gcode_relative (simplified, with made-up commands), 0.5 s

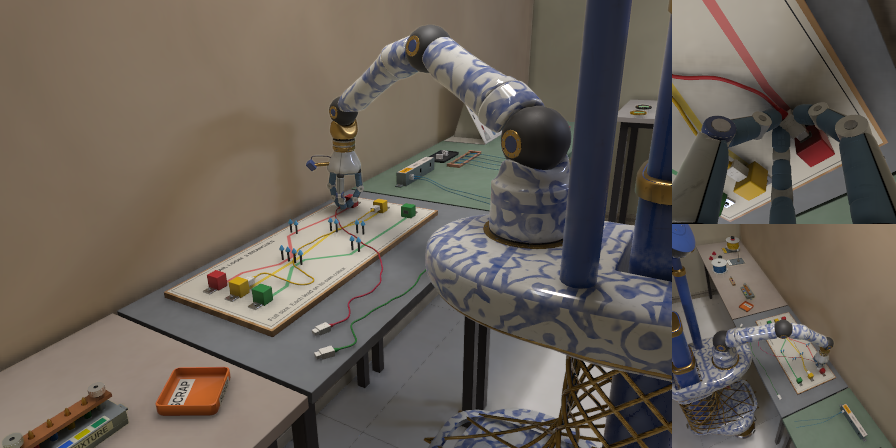R 620 -215 37, 4 2 -100, 35 -94 -1, 11, tips 0 -11 145, 16 9 147, -11 3 144. Base. Camera -210 951 547, 55 -75 -37, -82 -57 -6

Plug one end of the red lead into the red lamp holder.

G91 G1 X0.1 Y-8.2 Z0.0 A0.0 B0.0 C0.0 S0.0
M100 (base) 0.0 0.1 0.0
